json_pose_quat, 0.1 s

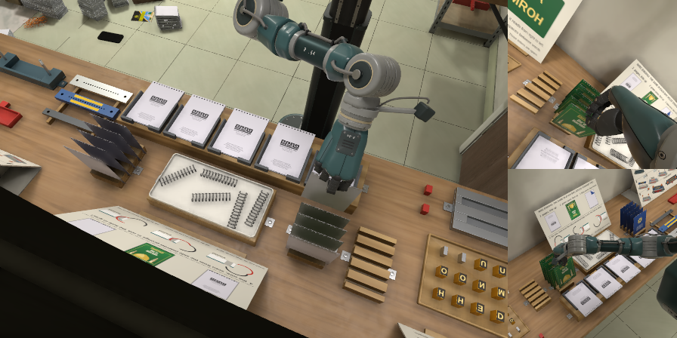R 579 124 213, -3 -3 -100, 100 3 -3, 0, tips 15 42 124, 23 54 125, 6 53 125, -10 41 58, -21 40 53. Base. Camera 935 83 817, -46 -18 -87, -38 93 1
{"arm": {"position": [0.579, 0.124, 0.213], "rotation": [0.001, -0.695, -0.718, 0.023], "gripper": 0.000, "thumb": [0.015, 0.042, 0.124], "index": [0.023, 0.054, 0.125], "middle": [0.006, 0.053, 0.125], "ring": [-0.010, 0.041, 0.058], "little": [-0.021, 0.040, 0.053]}, "base": [0.000, 0.000, 0.000]}

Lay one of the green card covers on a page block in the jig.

{"arm": {"position": [0.556, 0.124, 0.241], "rotation": [-0.045, -0.639, -0.765, 0.069], "thumb": [0.016, 0.054, 0.119], "index": [0.022, 0.048, 0.123], "middle": [0.005, 0.048, 0.122], "ring": [-0.010, 0.042, 0.056], "little": [-0.021, 0.041, 0.051]}}
